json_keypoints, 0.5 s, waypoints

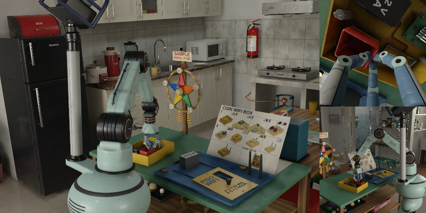R 433 273 69, -3 1 -100, 99 13 -3, 0, tips 0 -9 146, 6 4 145, -5 4 146. Base. Camera -834 -1096 804, 68 69 -26, 70 -71 -5
{"arm": {"points": [437.3, 270.9, 188.4, 423.4, 271.3, 68.8, 443.2, 273.9, 68.2], "thumb": [0.0, -9.4, 146.5], "index": [5.8, 4.2, 145.2], "middle": [-5.0, 4.2, 145.8]}, "base": [0.0, 0.0, 0.000]}

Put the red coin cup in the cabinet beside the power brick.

{"arm": {"points": [441.9, 271.1, 181.9, 421.2, 269.9, 63.0, 447.5, 273.7, 61.4], "thumb": [0.0, 6.4, 137.5], "index": [-12.2, -7.1, 132.0], "middle": [12.9, -6.9, 131.9]}, "base": [0.0, 0.1, 0.000]}
